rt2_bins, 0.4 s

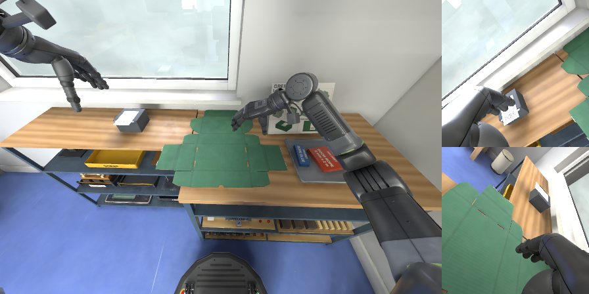R 555 -107 148, 17 2 -98, 17 98 5, 96, tips 15 -12 123, 21 106 124, 4 106 125, -13 107 122, -28 104 102. L 491 347 324, 0 -1 -100, -100 0 0, 96, tips 15 12 123, 21 -106 124, 4 -106 125, -13 -107 122, -28 -104 102. Base. Head 0 42. Camera 126 1 519, 68 0 -74, 0 -100 0

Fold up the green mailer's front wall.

0 120 132 119 138 154 115 0 128 128 128 128 128 128 128 128 128 128 128 128 128 128 128 128 128 128 128 128 128 0 128 128 128 128 128 128 128 128 128 128 128 128 128 128 128 128 128 128 128 128
